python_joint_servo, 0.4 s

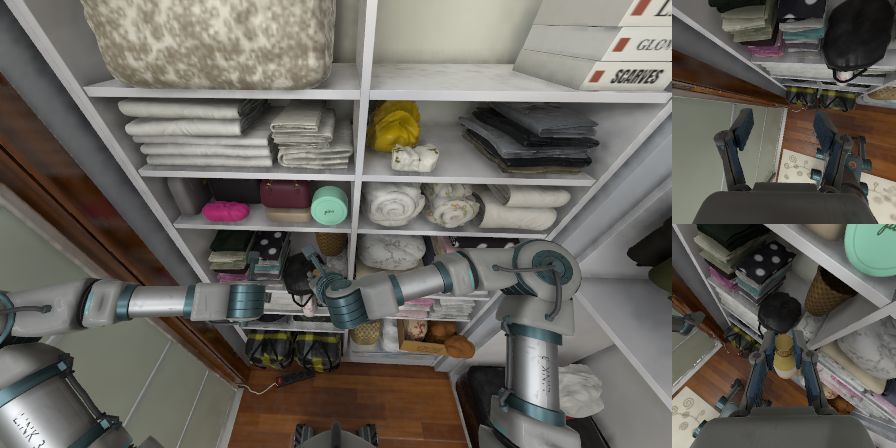R joints 123 22 -97 127 -118 72 -105, 456 52 123, 73 32 -61, 55 -80 24, 22. L joints 143 45 -126 138 -98 85 -95, 426 244 61, 51 33 -80, 9 -94 -33, 77. Torso joints 434. Base. Head 0 41. Camera 98 2 627, 74 0 -67, 0 -100 0
right.servo_j([2.144, 0.377, -1.692, 2.209, -2.053, 1.253, -1.838])
right.gripper.move(0.022)
left.servo_j([2.487, 0.784, -2.193, 2.405, -1.703, 1.481, -1.665])
left.gripper.move(0.077)
torso.move(0.434)
base.move(0.000, 0.000, 0.000)
head.move(0.000, 0.722)

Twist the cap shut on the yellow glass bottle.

right.servo_j([2.136, 0.230, -1.819, 2.225, -2.347, 1.434, -1.697])
right.gripper.move(0.000)
left.servo_j([2.504, 0.787, -2.233, 2.414, -1.794, 1.699, -1.800])
head.move(0.003, 0.721)
